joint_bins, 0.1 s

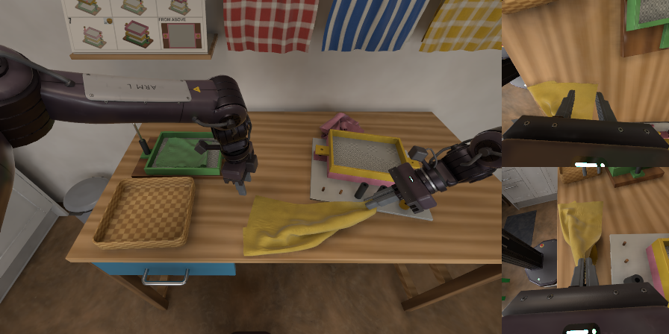R joints 113 76 -127 94 -57 47 -149, 454 -312 112, 0 71 -71, 99 -8 -8, 2. L joints 109 15 -116 87 -61 20 59, 521 15 104, 3 -14 -99, 96 -27 6, 38. Torso joints 683. Base. Head 0 47. Camera 136 -2 594, 68 0 -73, 0 -100 0

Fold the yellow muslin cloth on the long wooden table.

128 128 128 128 128 128 128 0 124 111 121 111 126 135 133 88 128 128 128 128 128 128
